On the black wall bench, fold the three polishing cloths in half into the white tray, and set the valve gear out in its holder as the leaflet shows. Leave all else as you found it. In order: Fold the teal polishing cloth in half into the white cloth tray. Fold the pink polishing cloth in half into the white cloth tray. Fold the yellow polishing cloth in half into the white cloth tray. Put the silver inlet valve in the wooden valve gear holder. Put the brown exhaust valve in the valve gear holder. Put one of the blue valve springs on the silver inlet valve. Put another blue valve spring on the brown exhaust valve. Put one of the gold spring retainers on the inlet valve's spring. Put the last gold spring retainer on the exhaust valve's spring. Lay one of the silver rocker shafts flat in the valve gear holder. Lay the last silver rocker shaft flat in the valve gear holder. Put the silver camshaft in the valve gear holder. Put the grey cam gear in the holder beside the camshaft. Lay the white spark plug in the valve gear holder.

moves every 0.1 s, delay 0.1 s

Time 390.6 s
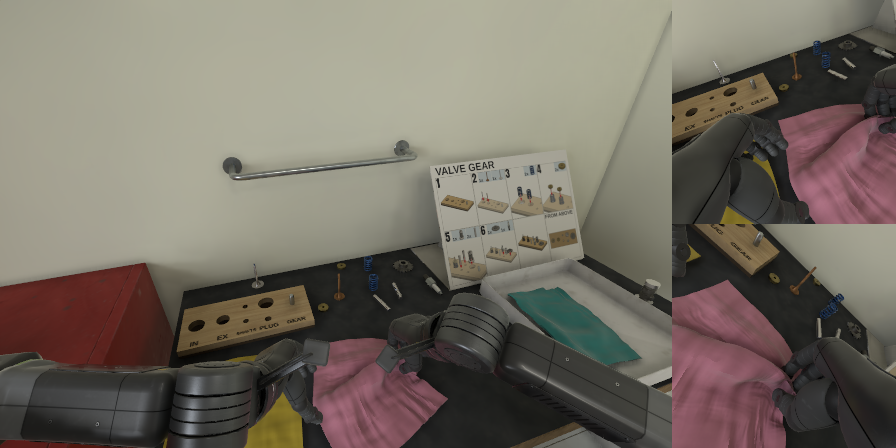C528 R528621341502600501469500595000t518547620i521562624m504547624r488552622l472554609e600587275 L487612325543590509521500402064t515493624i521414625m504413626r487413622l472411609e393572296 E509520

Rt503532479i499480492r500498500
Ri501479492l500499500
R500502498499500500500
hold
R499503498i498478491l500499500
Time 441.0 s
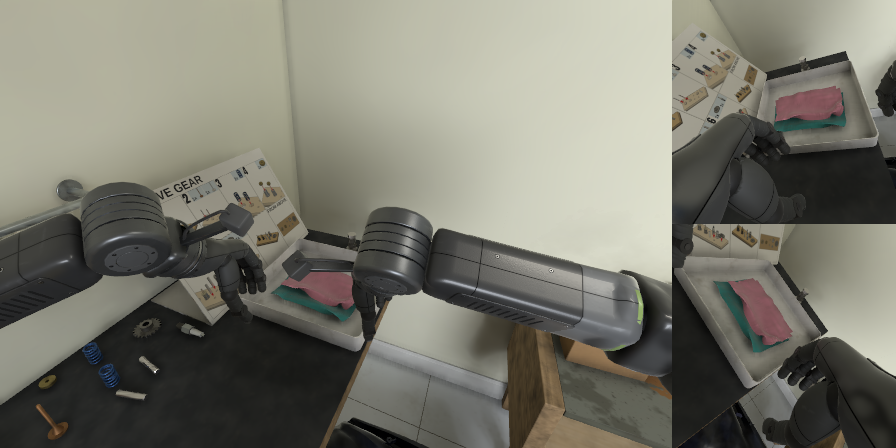C529 R509591342502600499498501600048t514515624i521578626m504578626r487578621l473580610e583556291 L465581343526596499495500400048t515485624i521422625m504422625r487422621l472419610e382557287 E509520

hold
hold
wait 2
B499499504
B497498512
R501499498 B495496522
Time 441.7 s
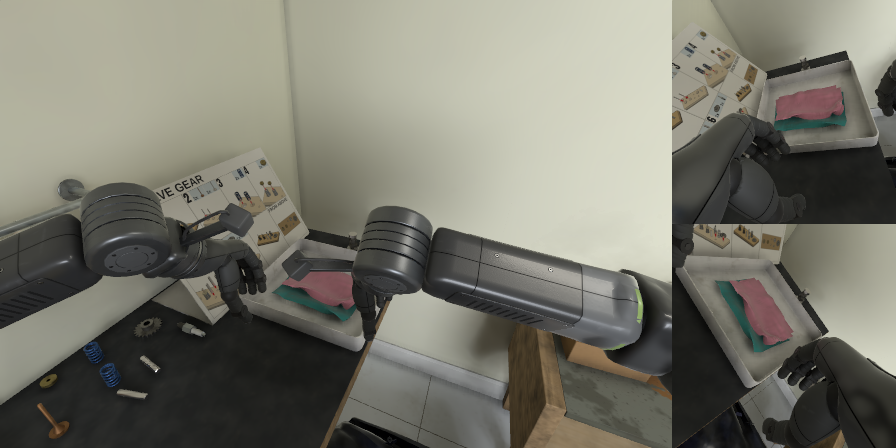C529 R509591342502600499498501600048t514515624i521578626m504578626r487578621l473580610e583556290 L465581342526596498494500400048t515485624i521422625m504422625r487422621l472419610e382557287 E509520

B492494531
B490492540
B488491548
B487489555
B485488561
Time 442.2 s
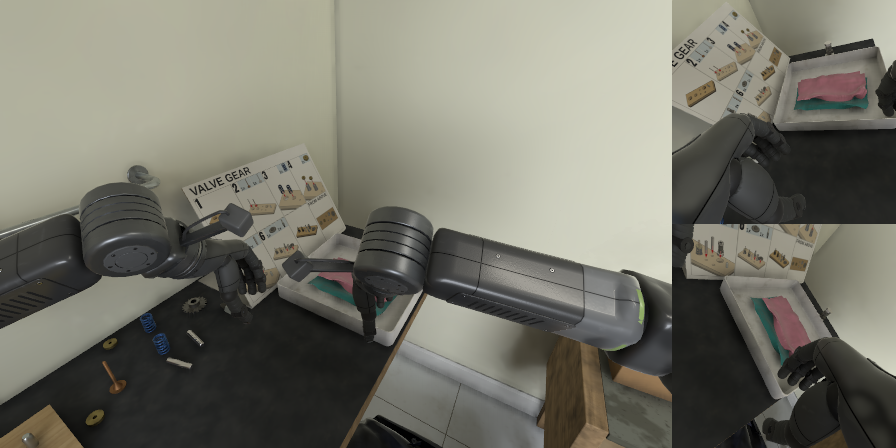C529 R509591342502600499498501600048t514515624i521578626m504578626r487578621l473580610e584556290 L465581342526596498494500400048t515485624i521422625m504422625r487422621l472419610e383557290 E509520

B484486568
B483485573
B482484577
B481484580
B481483582
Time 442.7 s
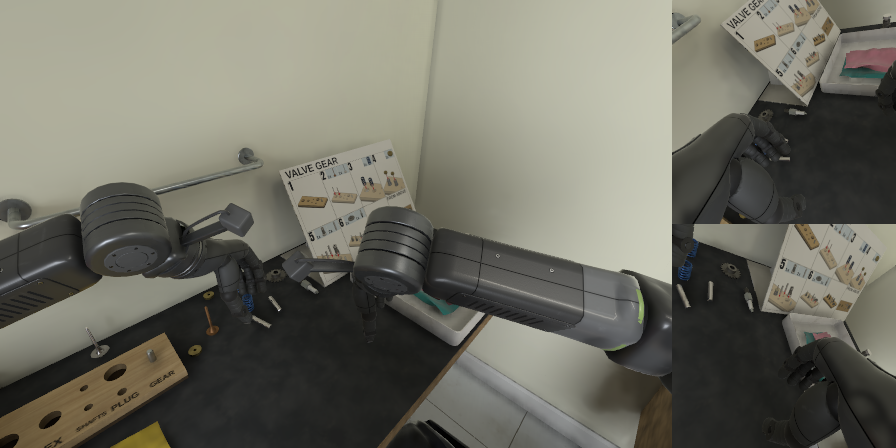C529 R510591342502600499498501600048t514515624i521578626m504578626r487578621l473580610e585556289 L465581342526596498494500400048t515485624i521422625m504422625r487422621l472419610e383557291 E509520

B480483585
B480483584
B480483583
B481484580
B482484579
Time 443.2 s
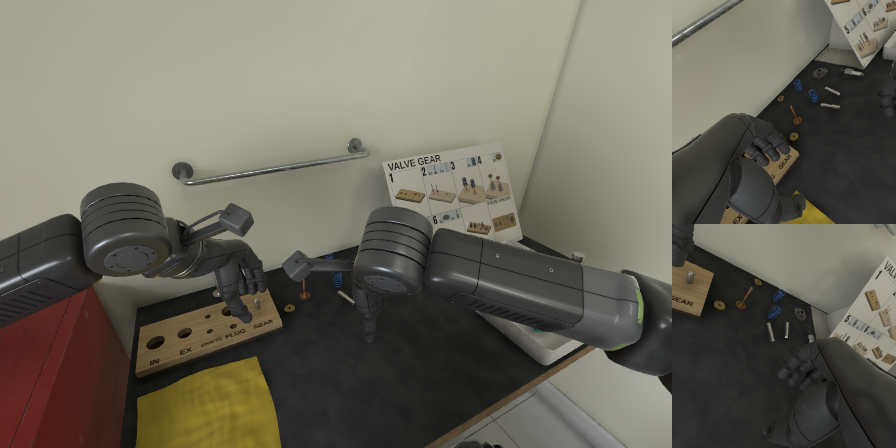C529 R510591342502600499498501600048t514515624i521578626m504578626r487578621l473580610e585556289 L465581343526596498494500400048t515485624i521422625m504422625r487422621l472419610e384557292 E509520

B483485574
B484486569
B485488563
B486489557
B488490549
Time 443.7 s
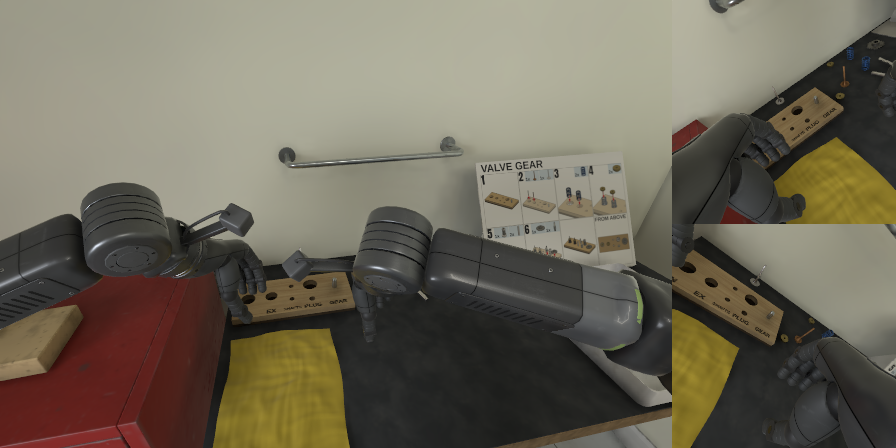C529 R509591342502600499498501600048t514515624i521578626m504578626r487578621l473580610e584556290 L465581343526596498494500400048t515485624i521422625m504422625r487422621l472419610e383557290 E509520

B490491542
B492493534
B494496525
B496497516
L500499499 B498499507
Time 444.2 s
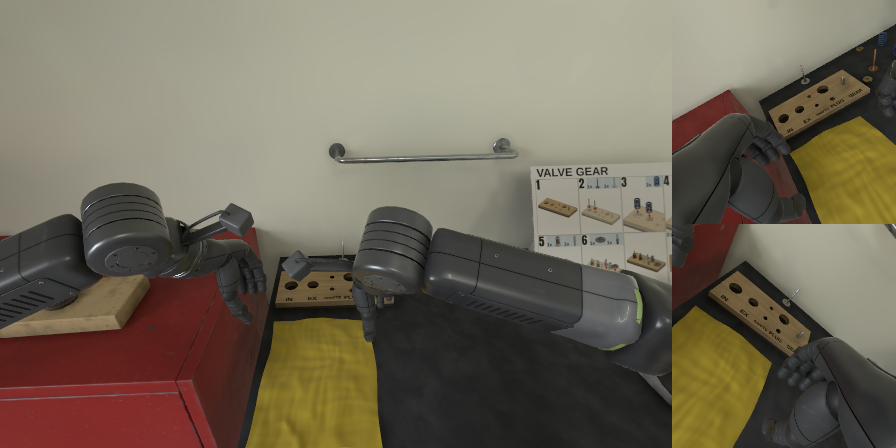C529 R509591342502600499498501600048t514515624i521578626m504578626r487578621l473580610e583556291 L465581343526596499494500400048t515485624i521422625m504422625r487422621l472419610e382557288 E509520

hold
hold
hold
hold
R501505498
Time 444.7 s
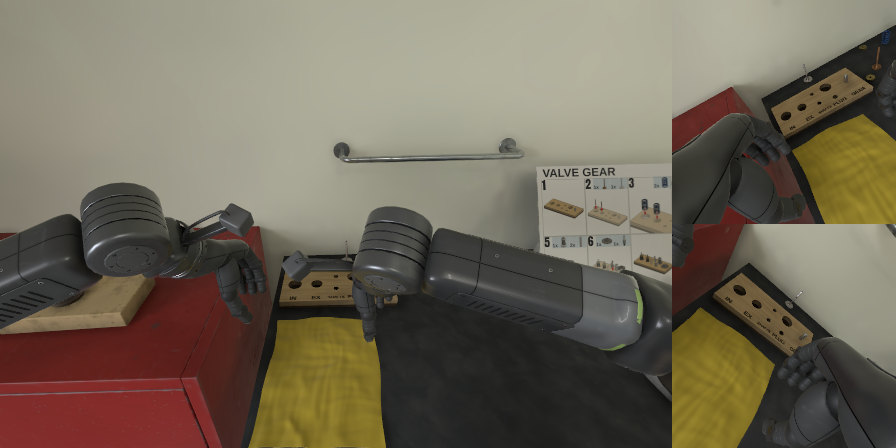C529 R509591342502600499498501600048t514515624i521578626m504578626r487578621l473580610e583556291 L465581342526596498494500400048t515485624i521422625m504422625r487422621l472419610e382557287 E509520

R502513499i500501500m500501500r500501500l500501500
R502524499
R503530499500501500500t501499500i500501500m500502500r500502500l500502500
R503533498
R504534498501501500500t500498500i500501500
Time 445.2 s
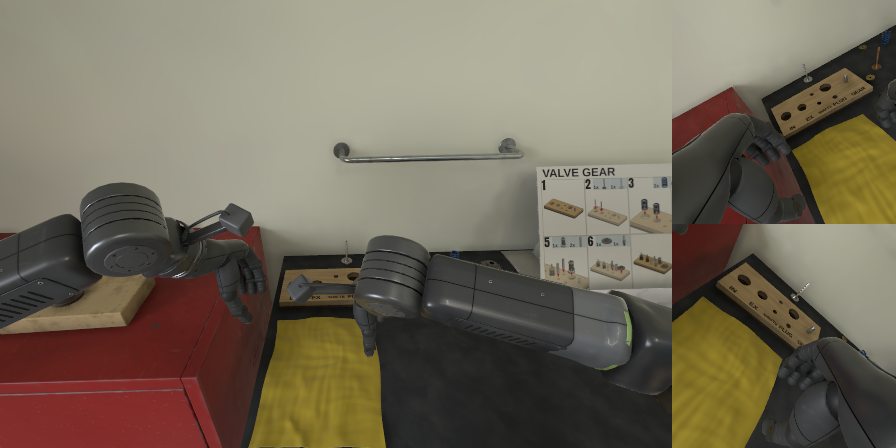C529 R510601342502600499499501600049t515515624i521579626m504579626r487580621l473582610e584561291 L465581342526596498494500400048t515485624i521422625m504422625r487422621l472419610e382557287 E509520

R503533499501501501500t500499500e503517497
R503532499t500499500i500501500e502515497
R502526499
R502520498500501500500
R501510499
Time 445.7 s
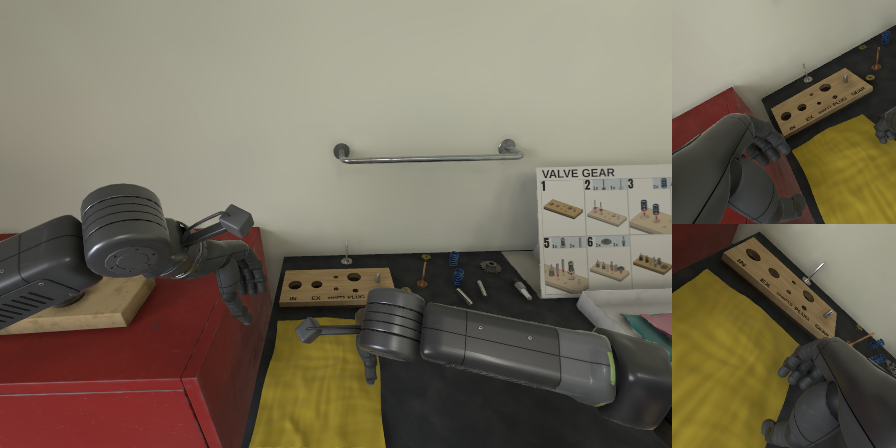C529 R511617342502600499500501600051t515514624i521580626m504580626r487580621l473582610e585569289 L465581343526596498494500400048t515485624i521422625m504422625r487422621l472419610e382557287 E509520

R501503499
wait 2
R501499499
R501500499
R501501499
R501501499
